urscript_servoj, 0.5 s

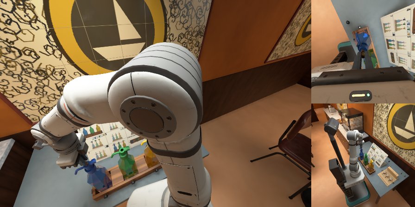R joints -57 10 117 0 53 -26, 291 358 1081, 1 1 -100, 99 -11 1, 9. Torso joints 538. Base. Camera 5 126 1578, 73 -21 -65, -28 -96 0
servoj([-1.0004, 0.1696, 2.0430, -0.0063, 0.9179, -0.4577])
rq_move(234)
set_torso([0.538])
set_base([0.000, 0.000, 0.0000])

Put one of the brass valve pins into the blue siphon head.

servoj([-1.0005, 0.1866, 2.0579, -0.0065, 0.8861, -0.4574])
rq_move(239)
